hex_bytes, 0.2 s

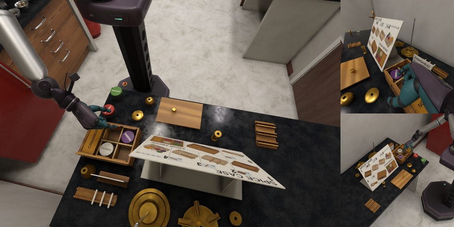R -244 577 263, 53 81 25, 46 -2 -89, 45, tips 15 6 125, 15 88 126, 6 44 74, -10 40 66, -21 39 60. Base. Camera 699, 0 90 45, 100 0 0

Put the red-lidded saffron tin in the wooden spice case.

7895B17F37707F78BC887800800800800800800800800800800800800800800800800800800
